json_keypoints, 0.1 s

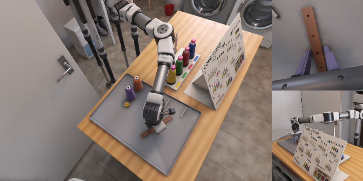R 835 -231 20, 1 11 -99, 100 -9 0, 30. Base. Camera 1020 -397 820, -45 23 -86, 60 79 -11
{"arm": {"points": [833.8, -243.3, 139.7, 810.2, -228.4, 20.3, 860.4, -233.1, 20.4]}, "base": [0.0, 0.0, 0.000]}

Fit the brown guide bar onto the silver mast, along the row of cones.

{"arm": {"points": [833.7, -243.3, 138.5, 825.4, -229.9, 19.2, 845.3, -231.8, 19.2]}, "base": [-0.1, 0.0, 0.000]}
